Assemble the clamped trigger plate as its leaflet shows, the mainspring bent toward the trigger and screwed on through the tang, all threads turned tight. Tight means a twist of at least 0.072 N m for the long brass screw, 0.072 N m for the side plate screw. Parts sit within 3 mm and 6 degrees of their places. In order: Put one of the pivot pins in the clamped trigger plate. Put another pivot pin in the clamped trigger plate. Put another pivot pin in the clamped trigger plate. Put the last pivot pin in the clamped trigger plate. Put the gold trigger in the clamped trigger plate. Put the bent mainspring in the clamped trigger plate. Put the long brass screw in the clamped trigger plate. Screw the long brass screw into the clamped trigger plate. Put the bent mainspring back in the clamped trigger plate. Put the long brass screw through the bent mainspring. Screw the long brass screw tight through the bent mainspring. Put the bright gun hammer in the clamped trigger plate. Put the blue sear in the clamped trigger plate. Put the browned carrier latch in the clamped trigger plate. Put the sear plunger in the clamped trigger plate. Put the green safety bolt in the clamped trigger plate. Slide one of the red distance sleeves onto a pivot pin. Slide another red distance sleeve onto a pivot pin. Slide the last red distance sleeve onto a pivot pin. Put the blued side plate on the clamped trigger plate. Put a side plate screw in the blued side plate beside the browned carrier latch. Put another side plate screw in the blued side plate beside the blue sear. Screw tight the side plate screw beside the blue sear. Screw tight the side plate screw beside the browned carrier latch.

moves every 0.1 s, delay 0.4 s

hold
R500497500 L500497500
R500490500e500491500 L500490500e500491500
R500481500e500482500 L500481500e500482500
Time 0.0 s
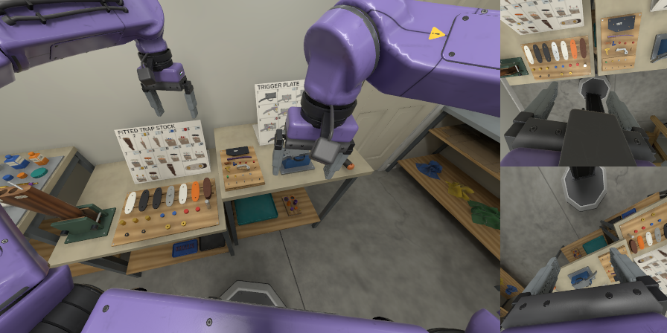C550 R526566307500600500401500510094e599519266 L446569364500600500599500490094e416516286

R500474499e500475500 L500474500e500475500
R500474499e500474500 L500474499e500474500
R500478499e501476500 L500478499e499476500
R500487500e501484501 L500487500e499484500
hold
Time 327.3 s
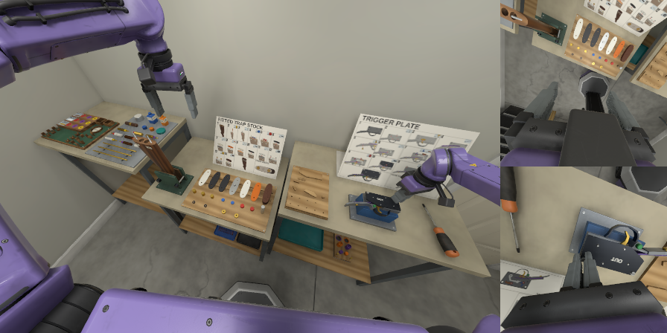C550 R641642332500600500400500507008e630559253 L446569364500600500599500490094e416516286

R500501500500500500510
R500501500500500500506
hold
hold
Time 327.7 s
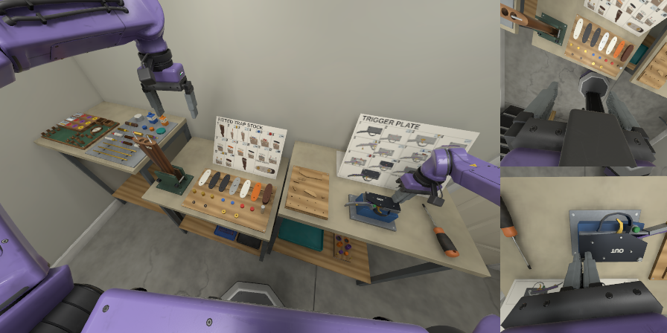C550 R641642332500600500401500515008e630559254 L446569364500600500599500490094e416516286

R500499500
R500494500
R500485500
R500472499
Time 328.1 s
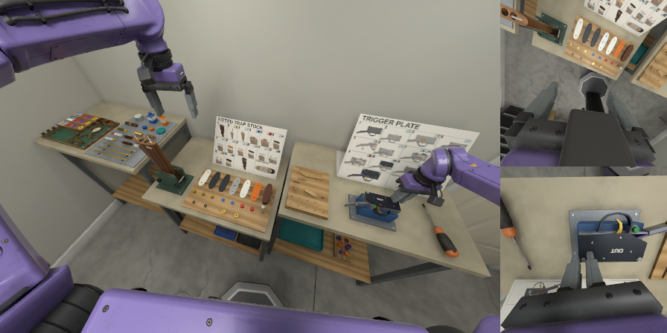C550 R641642332500600500401500515014e630559253 L446569364500600500599500490094e416516286

R498461497
R496457491e502489483
R493457483500499500540
R492461474499500500540
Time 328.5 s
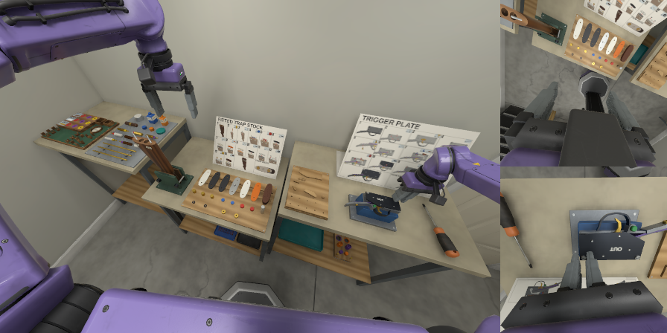C550 R641638331500600500401500515014e630558252 L446569364500600500599500490094e415516286

R491467470499500500540e509522465
R493478478499500500514
R496490488
R498497497
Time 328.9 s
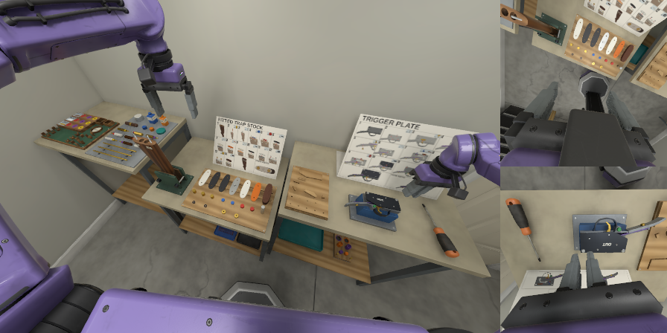C550 R639622325500600500401500515055e632556243 L446569364500600500599500490094e416516286

hold
hold
hold
hold
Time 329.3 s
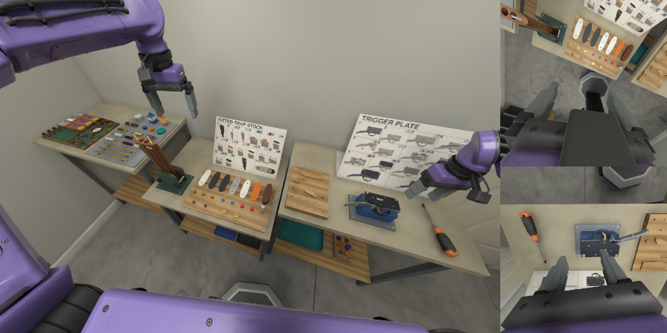C550 R637618321500600500401500514060e633562237 L446569364500600500599500490094e415516286

hold
hold
hold
R500500500
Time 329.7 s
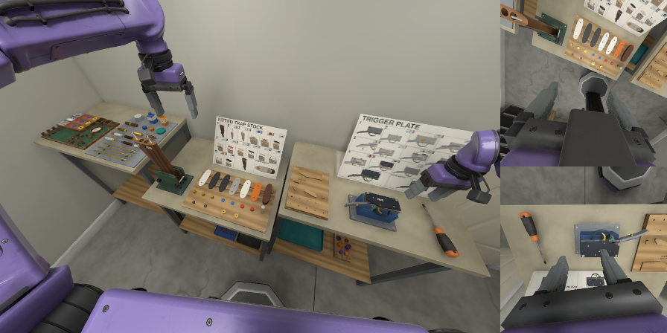C550 R637618321500600500401500514060e633562238 L446569364500600500599500490094e416516286

hold
hold
hold
hold
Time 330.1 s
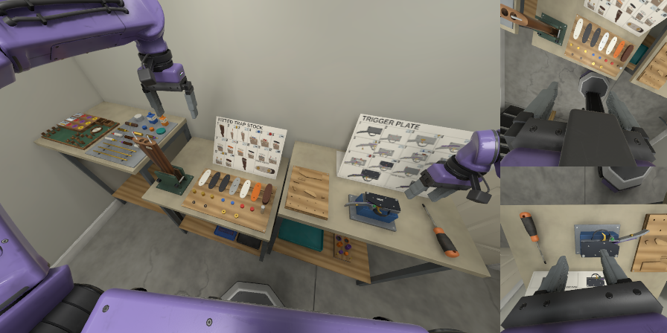C550 R637618321500600500401500514060e633562237 L446569364500600500599500490094e416516286

hold
hold
hold
hold
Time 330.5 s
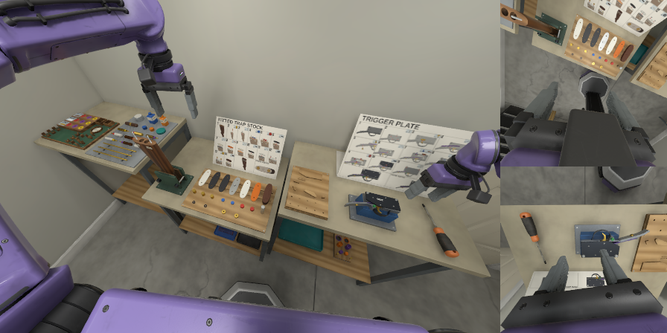C550 R637618321500600500401500514060e633562237 L446569364500600500599500490094e416516286

hold
hold
hold
hold
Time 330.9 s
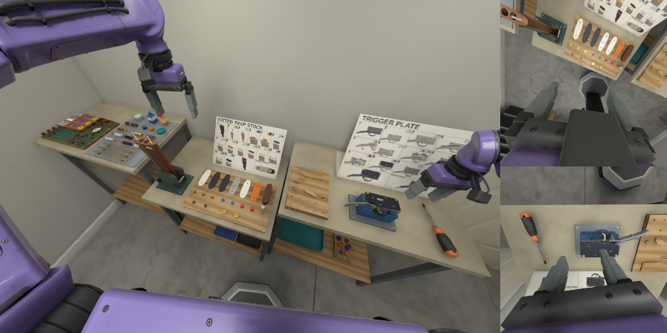C550 R637618321500600500401500514060e633562237 L446569364500600500599500490094e416516286

done
